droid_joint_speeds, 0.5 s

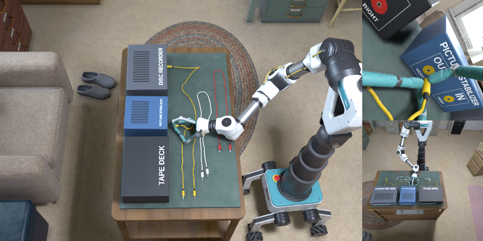R joints 16 24 -50 84 -48 -55 152, 689 -200 38, 91 -25 -33, -7 -87 48, 6, tips 0 -5 165, 14 7 167, -7 3 165. Torso joints 435. Base. Camera 778 775 1785, -7 -50 -86, -99 11 2

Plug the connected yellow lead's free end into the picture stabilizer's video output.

[0.03, -0.03, 0.01, -0.05, 0.01, 0.00, 0.00, 1.00, 0.000, 0.000, 0.000, 0.000, 0.000, 0.000, 0.000, 0.000, 0.000, 0.000, 0.000, 0.000, 0.000]
